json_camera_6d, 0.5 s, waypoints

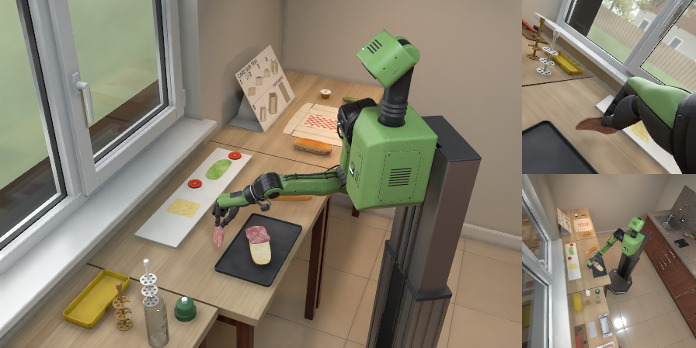R -138 164 1872, -37 80 48, -93 -34 -16, 0, tips 15 37 126, 16 52 126, 6 44 68, -10 41 61. Base. Camera 1281, 2 -84 -55
{"arm": {"position": [-0.138, 0.164, 1.872], "rotation": [-0.035, 0.501, -0.865, -0.928, -0.338, -0.159], "gripper": 0.000, "thumb": [0.015, 0.037, 0.126], "index": [0.016, 0.052, 0.126], "middle": [0.006, 0.044, 0.068], "ring": [-0.010, 0.041, 0.061]}, "base": [0.000, 0.000, 0.000]}

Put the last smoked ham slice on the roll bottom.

{"arm": {"position": [-0.025, 0.201, 1.849], "rotation": [0.178, 0.525, -0.832, -0.909, -0.237, -0.343], "gripper": 0.000, "thumb": [0.016, 0.045, 0.124], "index": [0.017, 0.045, 0.124], "middle": [0.006, 0.044, 0.069], "ring": [-0.010, 0.041, 0.061]}, "base": [0.000, 0.000, 0.000]}
